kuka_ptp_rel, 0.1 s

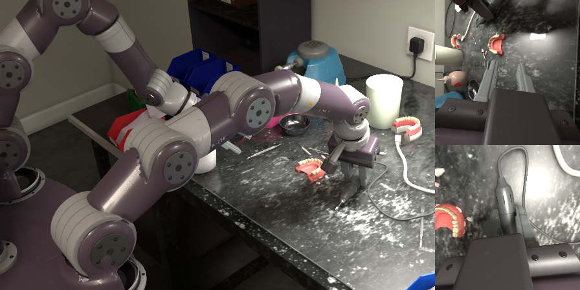R joints 3 58 9 52 10 45 -29, 671 -199 27, 28 10 -95, 33 -94 -1, 26. L joints -13 19 21 114 -52 -32 -41, 506 -7 112, 55 -55 -63, -69 13 -71, 30. Torso joints 592. Camera -198 -897 835, 49 68 -54, 77 -63 -9

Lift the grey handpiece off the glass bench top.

R: PTP_REL {A1 -0.16, A2 -2.87, A3 0.48, A4 2.19, A5 0.61, A6 0.30, A7 -0.09}
R: GRIP(0.1)
L: PTP_REL {A1 -0.76, A2 0.79, A3 0.02, A4 -1.09, A5 -0.81, A6 -1.47, A7 -0.82}
L: GRIP(25.9)
